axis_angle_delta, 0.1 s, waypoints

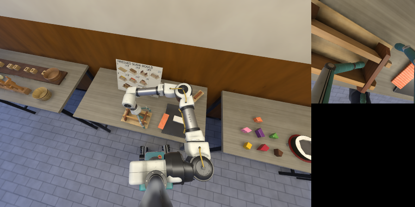R 409 96 43, -8 -21 -97, -33 -92 23, 111, tips 0 -2 198, 79 46 199, -79 46 200. Base. Camera 81 -6 1018, 43 -2 -90, -5 -100 0

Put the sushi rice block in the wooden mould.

position: 0.0 0.0 3.4; rotation: -0.53 -0.65 -0.54 0.3; gripper: 11.0; thumb: 0.0 0.0 0.0; index: -0.1 -0.1 0.1; middle: 0.0 0.0 0.0
base: 0.0 0.0 0.0
